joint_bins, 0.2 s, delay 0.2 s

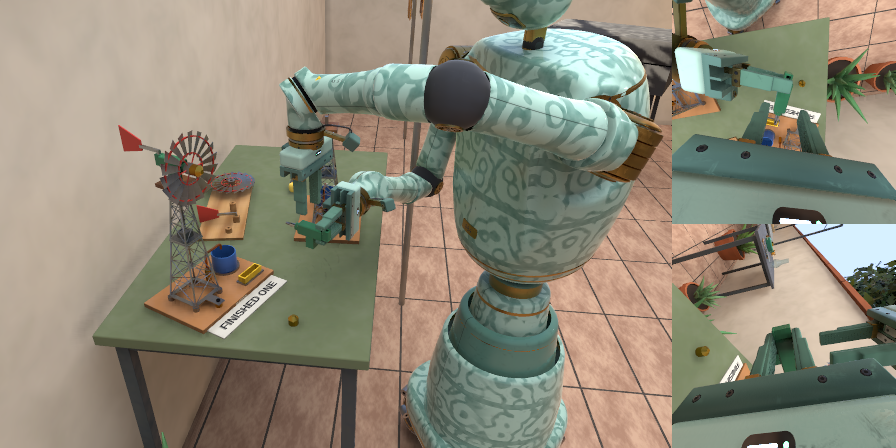R joints 12 12 -31 116 -154 29 -118, 494 12 193, 71 70 -2, 0 3 100, 23. L joints 120 5 -113 76 144 -91 45, 518 -2 257, -1 0 -100, 71 70 0, 40. Torso joints 301. Base. Camera 727 845 729, -26 -82 -51, -96 30 0

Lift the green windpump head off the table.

128 128 128 128 128 128 128 0 126 127 128 127 126 130 128 92 128 128 128 128
